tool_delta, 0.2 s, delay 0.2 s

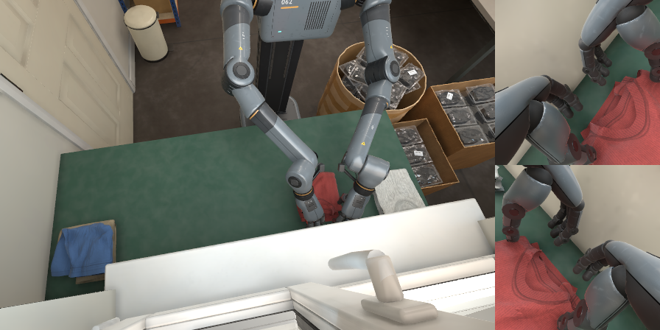R 237 918 186, 3 100 4, 47 2 -88, 64, tips 17 7 124, 27 87 124, 6 87 124, -16 87 121. L 345 917 191, -6 100 3, 27 -1 96, 55, tips 17 -11 124, 27 -82 125, 6 -82 125, -16 -82 121. Base. Camera 974, 1 93 38, 100 -1 0

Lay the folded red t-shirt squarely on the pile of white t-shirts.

R498505523500500500501t500500500i500500500m500500500r500500500 L500500525500500500501t500501500i500500500m500500500r500500500
